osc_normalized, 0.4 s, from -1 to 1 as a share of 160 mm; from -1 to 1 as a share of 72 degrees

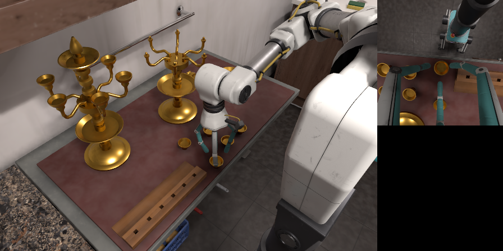R 329 -126 68, -9 -5 -99, 35 93 -8, 59, tips 0 -36 199, 31 18 199, -31 18 199. Base. Camera -21 364 791, 50 -51 -70, -71 -70 1

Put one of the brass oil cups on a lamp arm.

[0.001, 0.002, -0.008, 0.000, 0.000, 0.000, 0.32, 0.000, 0.000, 0.000, 0.000, 0.000, 0.000, 0.000, 0.000, 0.000, 0.000, 0.000, 0.000]
